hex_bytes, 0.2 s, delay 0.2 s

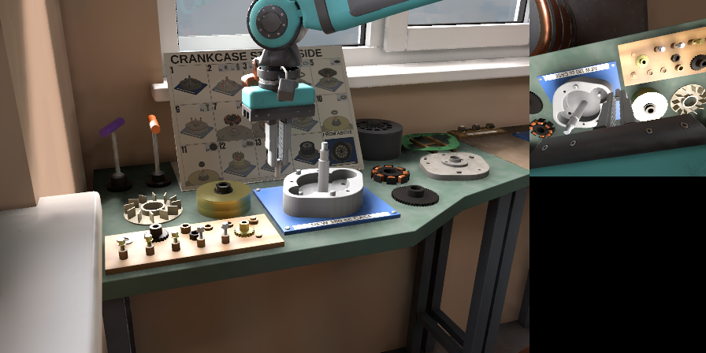R 21 271 782, 0 100 0, -94 -1 -34, 9. Base. Camera 396, 0 36 93, 100 1 0

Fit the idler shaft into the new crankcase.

6FB5C18327FE80A97AFF3800800800
